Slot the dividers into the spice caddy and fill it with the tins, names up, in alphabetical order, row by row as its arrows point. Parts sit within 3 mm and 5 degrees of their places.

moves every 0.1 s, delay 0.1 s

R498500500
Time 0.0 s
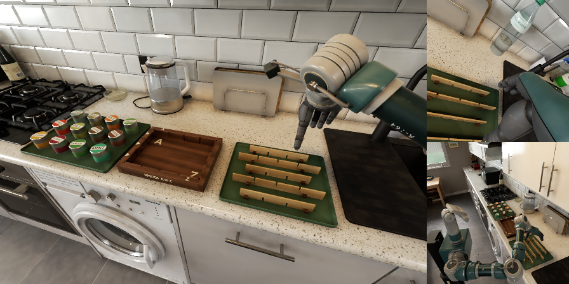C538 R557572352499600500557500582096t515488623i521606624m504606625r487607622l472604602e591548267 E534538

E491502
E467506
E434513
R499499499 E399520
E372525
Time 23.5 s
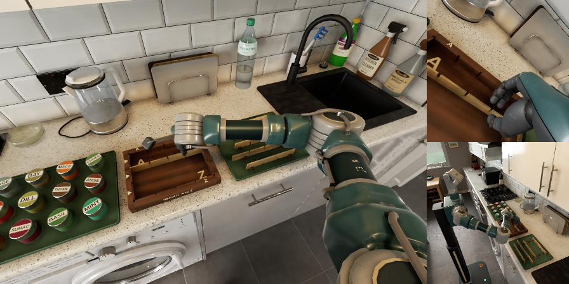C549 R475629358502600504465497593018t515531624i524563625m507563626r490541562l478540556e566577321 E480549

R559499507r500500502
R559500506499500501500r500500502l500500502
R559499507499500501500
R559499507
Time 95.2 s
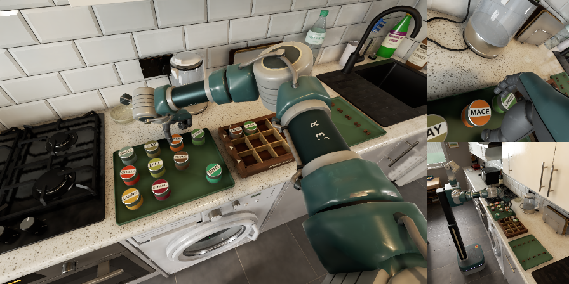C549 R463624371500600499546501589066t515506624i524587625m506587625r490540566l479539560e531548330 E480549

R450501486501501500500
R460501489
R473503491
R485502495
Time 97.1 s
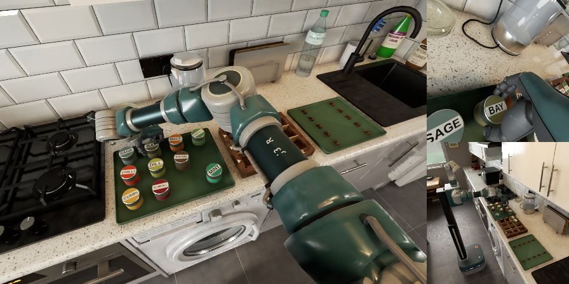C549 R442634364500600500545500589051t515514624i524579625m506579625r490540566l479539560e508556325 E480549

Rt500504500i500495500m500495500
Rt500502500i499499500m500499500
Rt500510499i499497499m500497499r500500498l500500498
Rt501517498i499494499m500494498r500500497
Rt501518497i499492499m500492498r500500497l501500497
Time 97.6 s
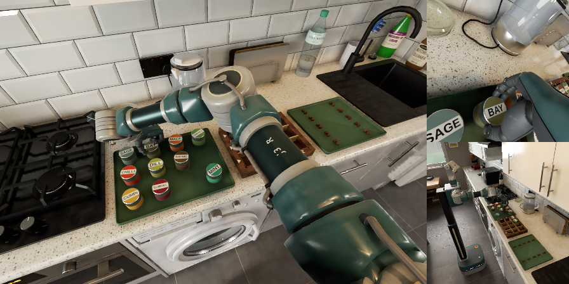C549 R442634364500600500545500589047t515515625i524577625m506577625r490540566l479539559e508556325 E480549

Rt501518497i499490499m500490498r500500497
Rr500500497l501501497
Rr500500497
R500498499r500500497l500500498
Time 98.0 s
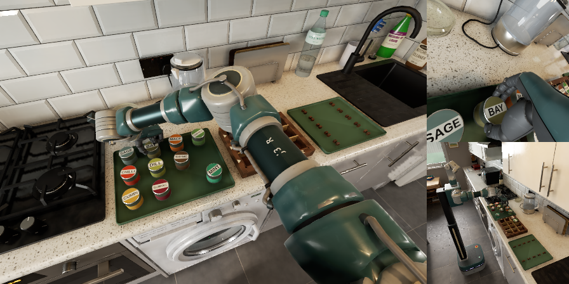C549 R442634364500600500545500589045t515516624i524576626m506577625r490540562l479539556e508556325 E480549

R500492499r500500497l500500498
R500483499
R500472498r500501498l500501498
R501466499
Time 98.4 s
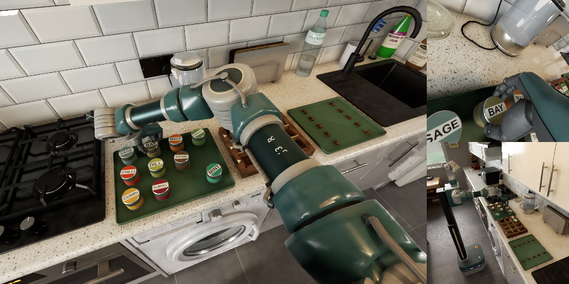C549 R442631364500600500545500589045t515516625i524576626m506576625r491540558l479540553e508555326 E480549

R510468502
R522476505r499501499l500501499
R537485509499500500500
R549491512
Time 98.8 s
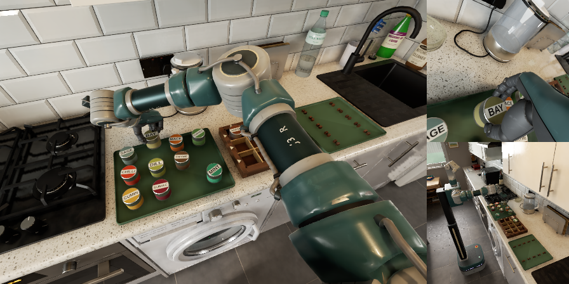C549 R448618366500600501545499589045t515516625i524576626m506576625r490541557l478541552e518546328 E480549

R556496515r500502499
R556498515
R555499514
R554499514
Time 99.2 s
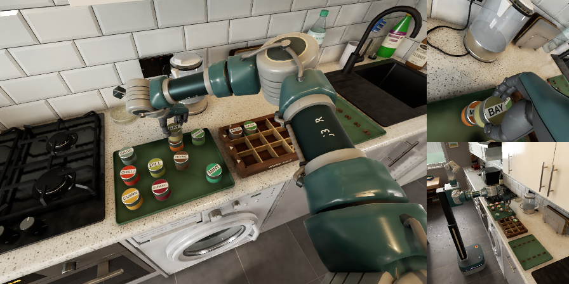C549 R467617371500600500545500589045t515516625i524576626m506576625r490543556l478541551e533544330 E480549

R555500514500499499500
R556500514
R556499514
R555499515500500500500e542497488
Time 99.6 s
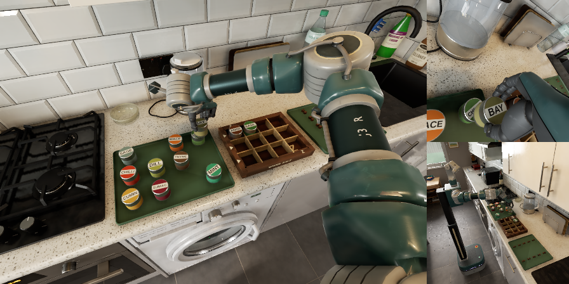C549 R489617378500600500544500590045t515516625i524576626m506576625r490543556l478541551e553543328 E480549

R555500515
R554499515
R555499514500500500500
R555499514
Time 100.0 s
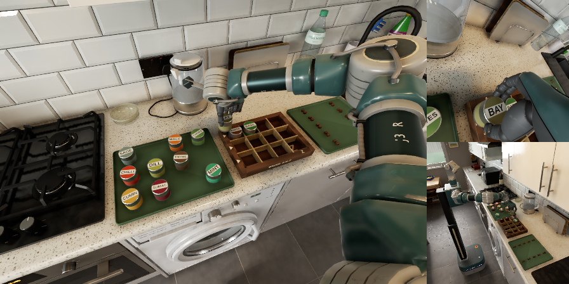C549 R512617384500600500544500590045t515516625i524576626m506576625r490543556l478541551e570542322 E480549

R555499515
R554499515
R551500514500499500500
R545501512
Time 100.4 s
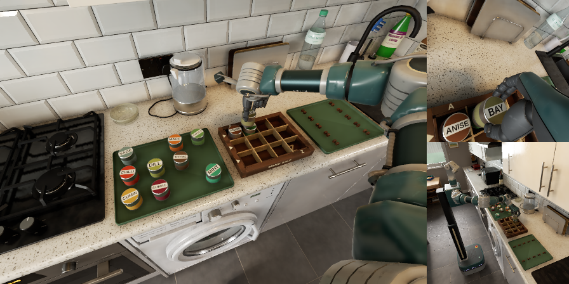C549 R534617391500600500544500590045t515516625i524576626m506576625r490543556l478541551e583544315 E480549

R533502508501500500500
R521502505
R509502501
hold
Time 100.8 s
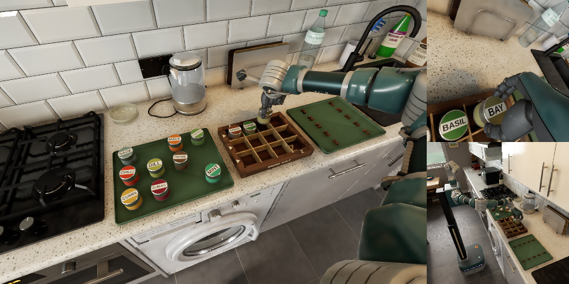C549 R548618395500600500543500590045t515516625i524576626m506576625r490543556l478541551e590546310 E480549

hold
hold
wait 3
R498498498
hold
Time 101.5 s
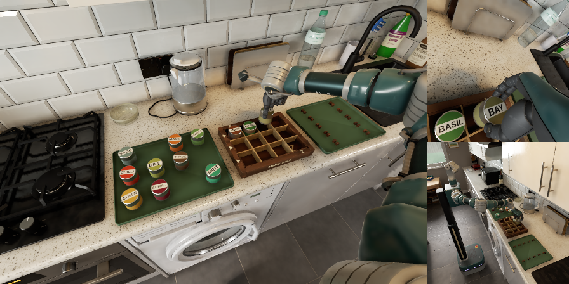C549 R549618395500600500543500590045t515516625i524576626m506576625r490543556l478541551e590547310 E480549

hold
hold
R499506500
R499513500500501500500e494501505
R499522500500502500500
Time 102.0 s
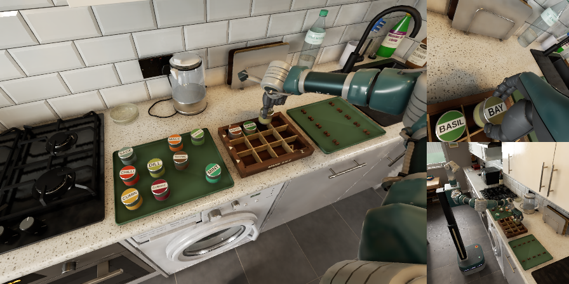C549 R549619395500600500543500590045t515516625i524576626m506576625r490543556l478541551e590547310 E480549

R499525499
R500525498
R500521498
R500513498
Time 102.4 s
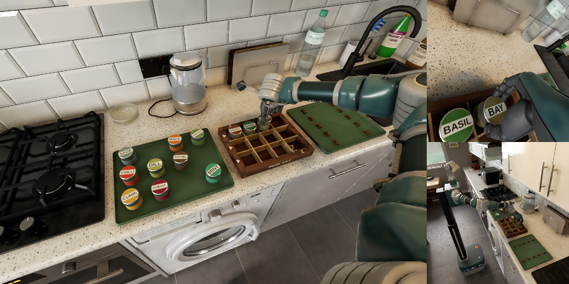C549 R549629396500600500545500589045t515516625i524576626m506576625r490543556l478541551e587549312 E480549

R500507498t501514498i500493499m499493498
Rt500505500i500498500m500498500
Rt500499500i500501500m500501500
Rt500499500i500501500
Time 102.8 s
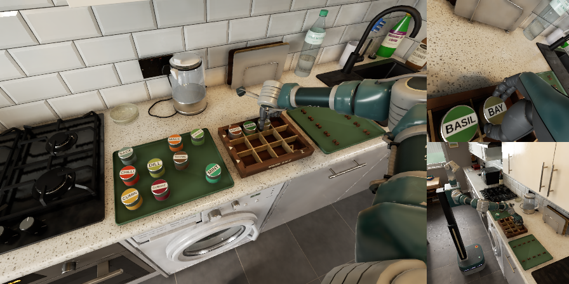C549 R549633396500600500545500589046t515516625i524576626m506577626r490543556l478541551e587551313 E480549

R499499499t500499500i500502500m500502500
Rt500498500i500502500m500502500
Rt500495500i500506500m500505500r500499501l500499501
Rt500495500i500507500m500506500r500499502l501498503
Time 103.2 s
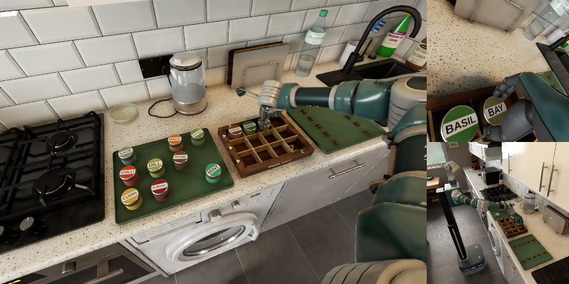C549 R549633396500600500545500589051t515513625i524579626m506579626r490543556l478541551e586551313 E480549

Rr500498506l500498505
Ri500502500r500499504
R499495498r500499506l500500502
R499487498r500499505l501500502
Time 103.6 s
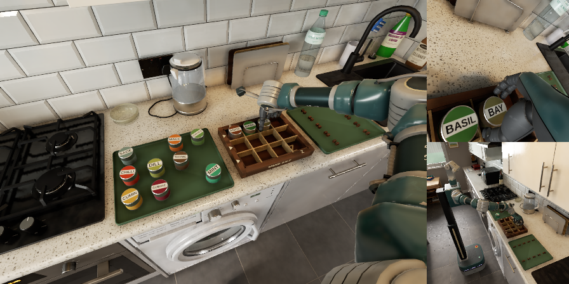C549 R549633396500600500545500589061t515509625i524585626m506585626r490541561l478539556e586551313 E480549

R496481497r500499503
R491480495r500500502l500500502
R479484489500501500500t500498500i500502500m500503500l500500502
R466489482
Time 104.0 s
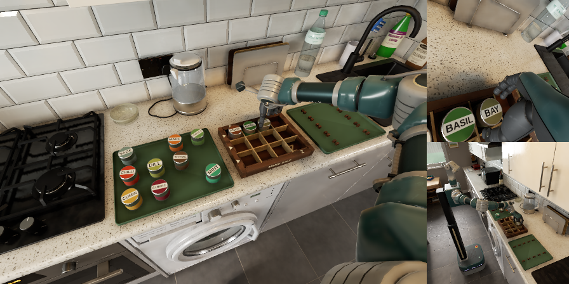C549 R548627395500600500545500589062t515508625i524585626m506585626r490540565l479539558e587549312 E480549

R454493476500502500500e484495511
R449497473500502500500e477494515
R447499472500503500500
R447499472499503500500
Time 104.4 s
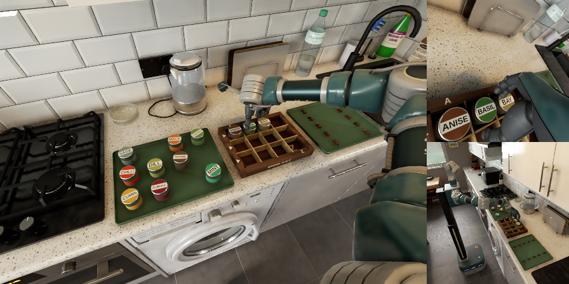C549 R531624387500600501547499588066t515507625i524587626m506588626r490540566l478539559e582546316 E480549

R446499473499503500500
R447500473500503499500
R446500472500503500500
R447499472500503500500
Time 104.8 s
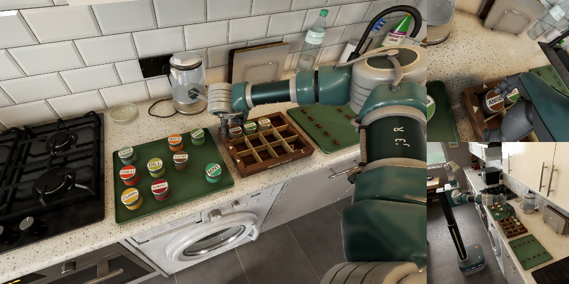C549 R508624375500600501551499586066t515507625i524587626m506588626r490540566l478539559e565546325 E480549

R447499472500503500500e456500513
R447499473500503500500e453499511
R446499473500503500500
R446499473499503500500
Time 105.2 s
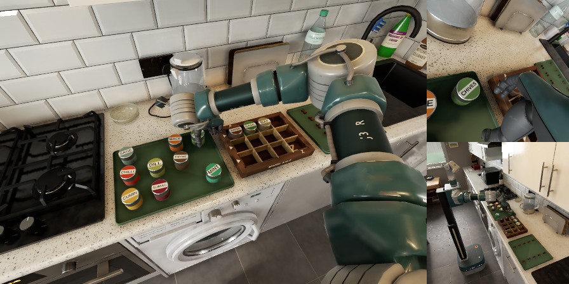C549 R489624366500600501555499584066t515507625i524587626m506588626r490540566l478539559e551546328 E480549

R447500473500503500500
R447499473500503500500
R447499473500503500500
R446499473500503500500
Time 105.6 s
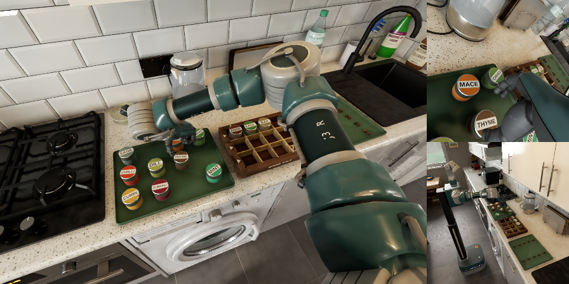C549 R468624355500600500558500581066t515507625i524587626m506588626r490540566l478539559e531548330 E480549

R446500473500503500500
R446499473500503500500
R448500473500503500500
R452500475
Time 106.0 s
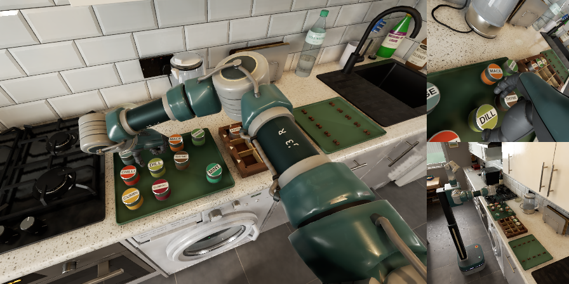C549 R446624345500600500562500579066t515507625i524587626m506588626r490540566l478539559e510551326 E480549

R461501479501501501500
R473502486
R485502492
R494501497
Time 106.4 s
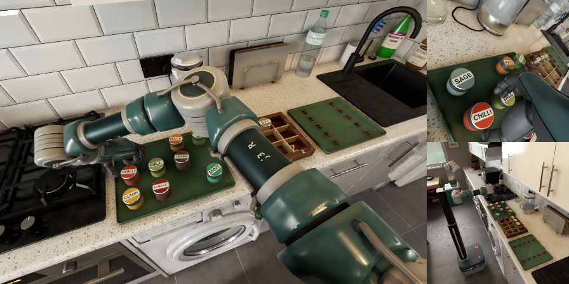C549 R431624337500600500563500577066t515507625i524587626m506588626r490540566l478539559e494554320 E480549

R499500498
hold
hold
hold
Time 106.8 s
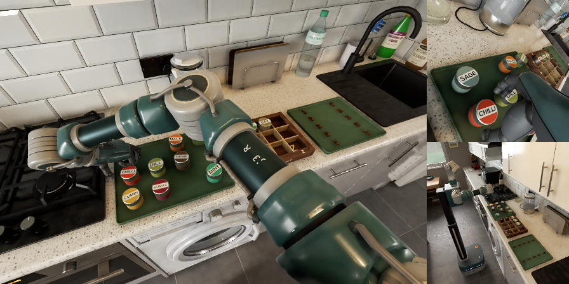C549 R429625336500600500563500577066t515507625i524587626m506588626r490540566l478539559e492554318 E480549

hold
R501500500
R502500500
hold
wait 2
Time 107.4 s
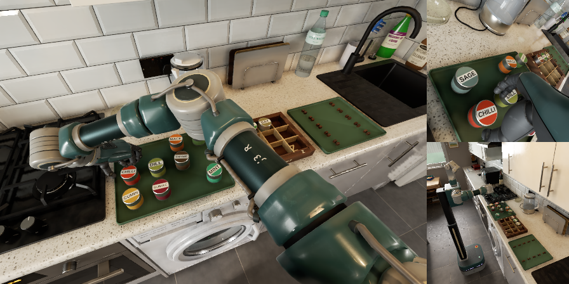C549 R429625336500600500563500577066t515507625i524587626m506588626r490540566l478539559e493554319 E480549

R501504499
R502509499500501500500e499514500
R502517499500502500500e502523500
R501521498t500501500i499499500m500497500e499527498
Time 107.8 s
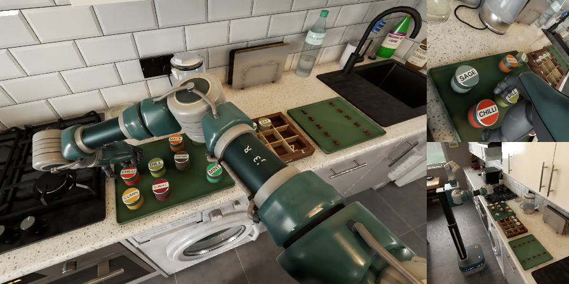C549 R430627336500600500564500577066t515507625i524587626m506588626r490540566l478539559e493556319 E480549

R501518498t500503500i499497500m500495500e500522498
R500512498m500495500e501516498
R501507499t500503500i500496500m500495500
Rt500503500i500496500m500495500
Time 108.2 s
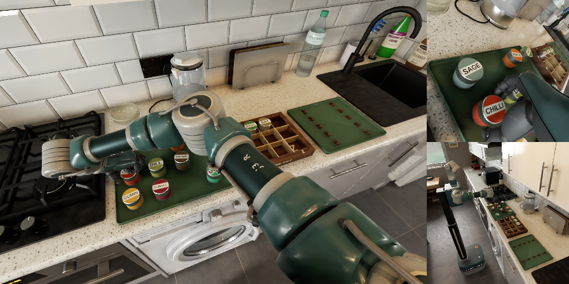C549 R430634336500600500565500576059t515509625i523584626m506583626r490540566l478539559e494565318 E480549

Rt500503500i500496500m500494500
Rt500503500i500496500m500494500
Rt500504500i500495500m500494500
Rt500504500i500495500m500494500
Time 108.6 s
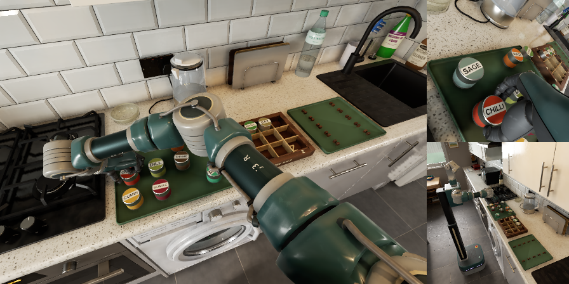C549 R430634336500600500565500576049t515513625i523578626m506575626r490540566l478539559e494566318 E480549

Rt500499500i500494500m500500499
R499499498i500494499
Rt500505499i500498499m500496499
Rt501513499i500497499m500492499r500500498l500500498
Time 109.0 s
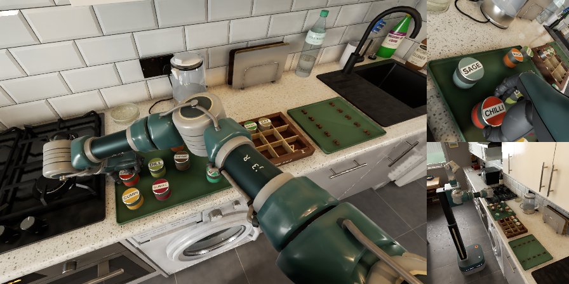C549 R430634336500600500565500576049t515511625i524574625m506575625r490540566l478539559e494565318 E480549

Rt501520497i499494499m500490498r500500497l501500497
Rt501519497i499492498
Rt501519497i499491499m500490497r500500497l501501497
R500496498r500500497
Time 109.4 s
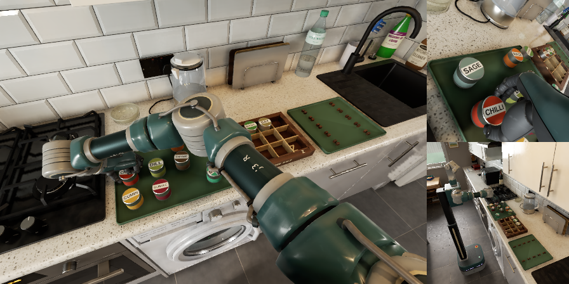C549 R430634336500600500565500576045t515514624i524575625m506573625r490540563l479539556e494565318 E480549

R500488498r500500497l500500498e503504501
R500477499r500500497l500500498e503501502
R501468500
R506465503r500501497l500501498
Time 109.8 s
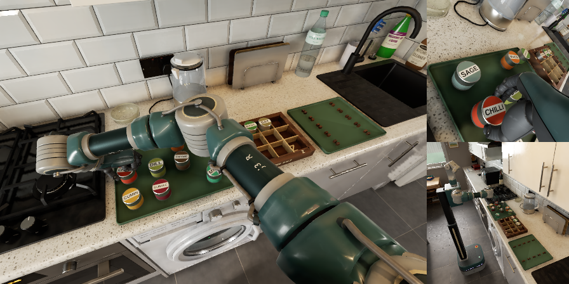C549 R430629336500600500565500576045t515514624i524574626m506573625r490540559l479540553e495566319 E480549

R517470507
R530479513e529474516
R544487520500499499500r499501499l500501499e539468518
R552493523500498499500e548473517
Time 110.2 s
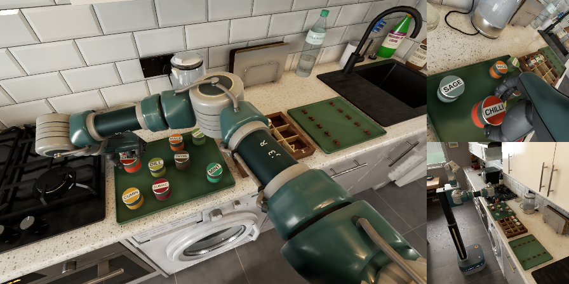C549 R438616340500600500565500576045t515514624i524574626m506573625r491541557l479541552e501556323 E480549

R554496524499497500500e554487516
R554501523499496500500r500501499e557500513
R553498524500497500500
R553502523500497499500
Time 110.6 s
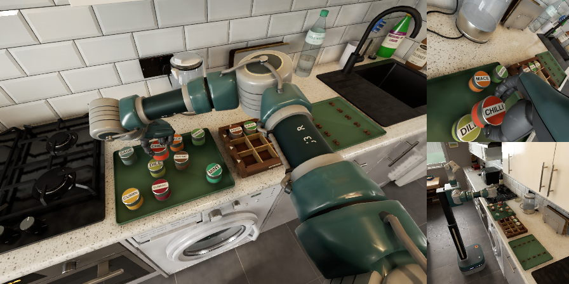C549 R459616350500600500561500579045t515514624i524574626m506573625r490542556l478542551e522551329 E480549

R552499524500497499500
R552499524500497500500
R552499523500497500500
R552500523500497500500
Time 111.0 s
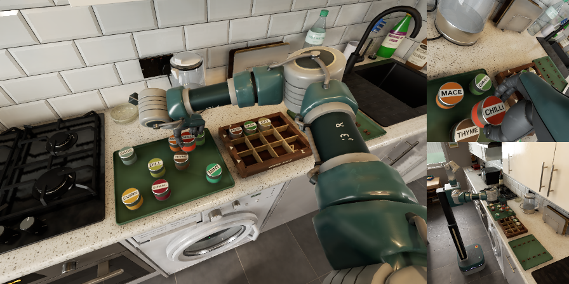C549 R481617360500600500558500582045t515514624i524574626m506573625r490542556l478542551e544549330 E480549

R552499524500497499500
R552499524500497500500
R552499524500497500500
R553500524501497500500
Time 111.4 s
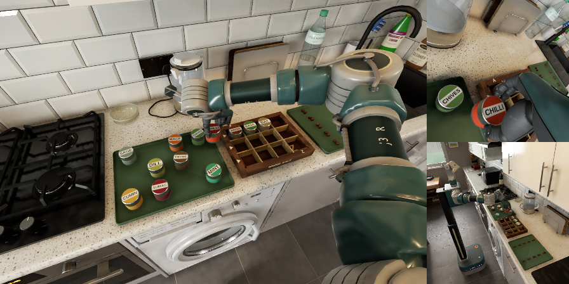C549 R502617370500600500554500584045t515514624i524574626m506573625r490542556l478542551e563548325 E480549

R553499524501497500500
R552499524501497500500
R551498524500497500500
R552499524500497500500
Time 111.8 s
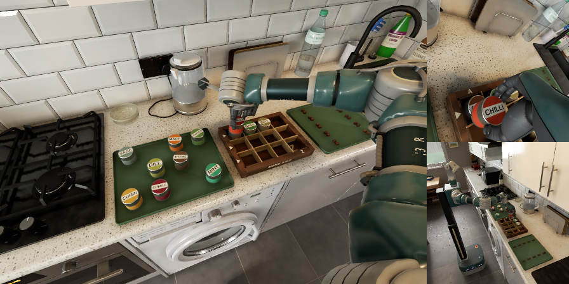C549 R523617381500600500550500586045t515514624i524574626m506573625r490542556l478542551e579549318 E480549

R552499524500496500500
R552499524501496500500
R552499524501497500500e517501486
R550499523501498500500e513501489
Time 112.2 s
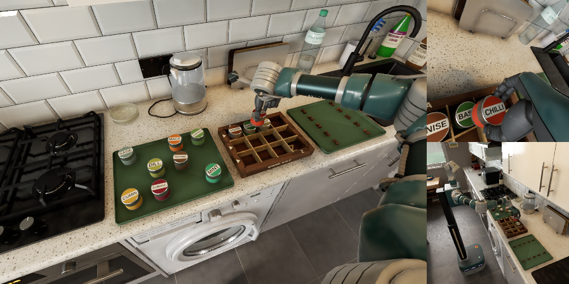C549 R544617391500600500546501589045t515514624i524574626m506573625r490542556l478542551e590550310 E480549

R547500522501498499500e508501493
R538502517
R526502511
R513501505m499489496r500501500
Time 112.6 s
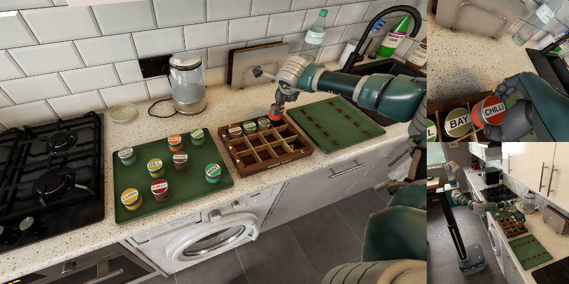C549 R562618399500600500544500590045t515514624i524574626m506573625r490542556l478542551e594550306 E480549

R505500501
hold
hold
hold
hold
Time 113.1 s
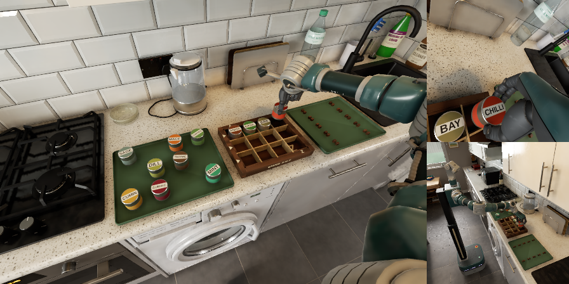C549 R565618400501600500544500590044t516514624i524574626m505572625r490543556l478542551e594551306 E480549

hold
R498499498
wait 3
R501506499501499501500
R502514500501498502500
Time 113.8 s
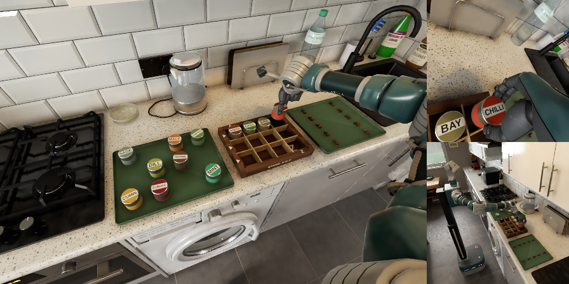C549 R564618400500600500544500590044t516514624i524574626m505572625r490543556l478542551e594551306 E480549

R503522500
R502526499501499501500
R500526499
R499522498
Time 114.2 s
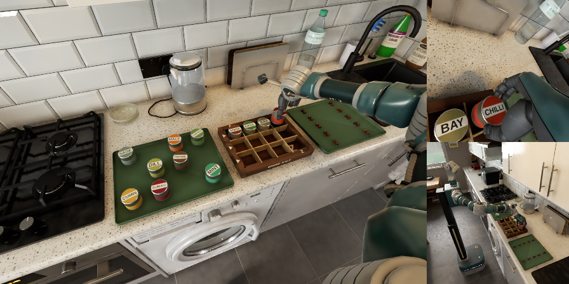C549 R565626401499600501542500591044t516514624i524574626m505572625r490543556l478542551e594554306 E480549

R499514498
R500508498t500514498i499493499m501492498
R500502498t500505500i500498500m500497500
Rt500499500i500501500m500501500
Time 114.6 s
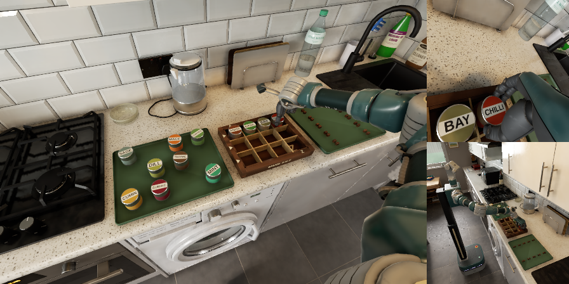C549 R565633401499600501542499591045t515514624i524574626m506572625r490543556l478542551e593556307 E480549

Rt500499500i500501500
R499498499t500499500i500502500m500502500
Rt500498500i500503500m500502500
Rt500495500i500507500m500507500r500499501l500499501
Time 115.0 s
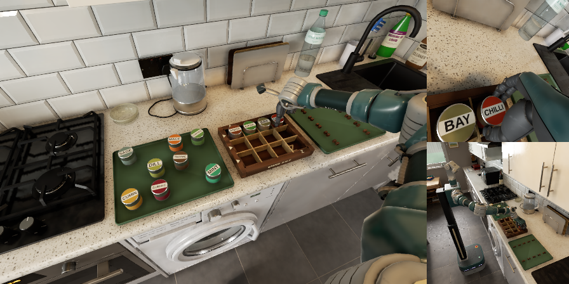C549 R565633401499600501542499591049t515511625i524576626m506574625r490543556l478542551e593556307 E480549

Rt500494500i500508500m500510500r500500503
Rt500498500r500499504l501498505
Rt500501500l501499504
R500495498r500497504
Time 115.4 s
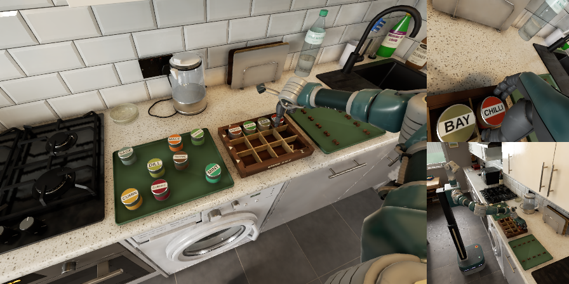C549 R565633401498600501542499591063t515506625i524584626m506584625r490542559l478540553e593556308 E480549

R500488498r500498504l501499503
R496482498m501500500r500499505
R490480496r500500502l500500502
R477482493500498500500t500498500i500502500m500503500r500500502l500500501
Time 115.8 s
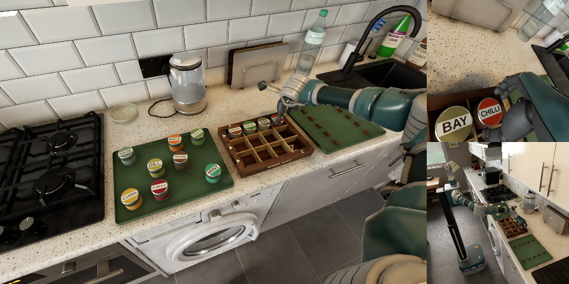C549 R565630401499600501542499591062t515508625i524585626m506585625r490540564l479539558e593555307 E480549

R463487489500497500500m500503500l500500501
R451493486500495500500l500500501
R445497484500495499500e484496513
R444499483499495499500e481494515
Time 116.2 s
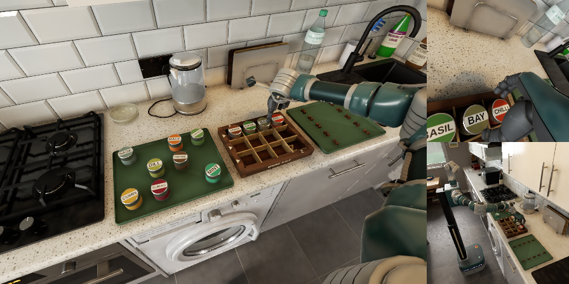C549 R552624398498600502538499592065t515507625i524587626m506587625r490540566l479539559e592553308 E480549

R443499483499494500500
R444500483499494500500
R444499483500494500500
R443499483500494500500
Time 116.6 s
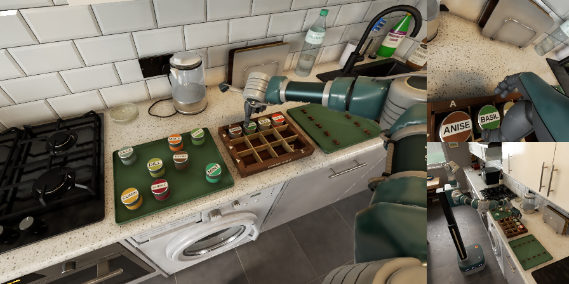C549 R527624391499600501530499595066t515506625i524587626m506587625r490540566l479539559e582552316 E480549

R443499484500494500500
R443499484500494499500
R443500483499494499500e463498517
R446500484499495500500
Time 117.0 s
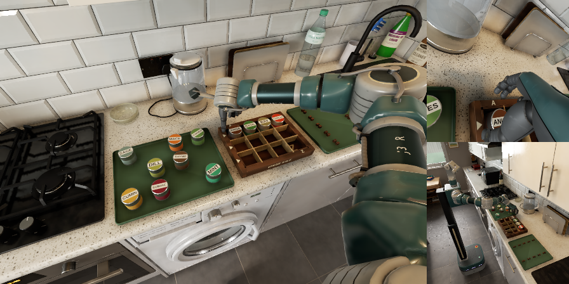C549 R507624386500600501523499597066t515506625i524587626m506587625r490540566l479539559e572552322 E480549

R450500486500496500500
R460502488500497500500
R472503491500498500500
R485503494
